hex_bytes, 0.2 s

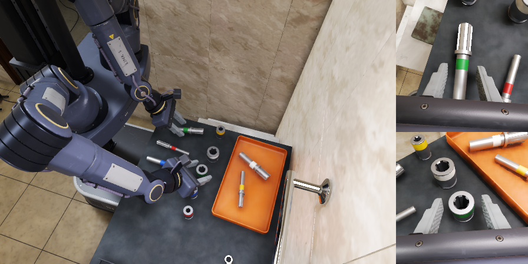R 12 803 387, 62 61 49, 61 1 -79, 56. L -55 815 559, 54 84 -6, -10 0 -99, 41. Camera 844, 0 83 55, 100 0 0

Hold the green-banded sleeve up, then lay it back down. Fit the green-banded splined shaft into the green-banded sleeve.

7E88038698008008007D27DF7FD85F7F97FD8199FD
